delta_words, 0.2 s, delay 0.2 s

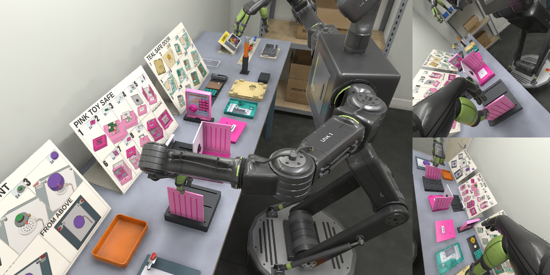R 176 497 1233, -1 100 0, -94 -1 -33, 96, tips 15 -12 123, 21 106 124, 4 106 125, -13 107 122, -28 104 102. L -68 699 628, 1 100 0, -33 0 -94, 15, tips 15 -32 125, 24 -62 125, 7 -62 125, -10 -40 65, -21 -39 59. Base. Camera 880, 0 64 77, 100 1 0

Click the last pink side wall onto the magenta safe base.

R away 1 tipaway 0 L down 2 away 1 tipaway 0 open 1t500500500m500499501r500500500l501500499 B500500500
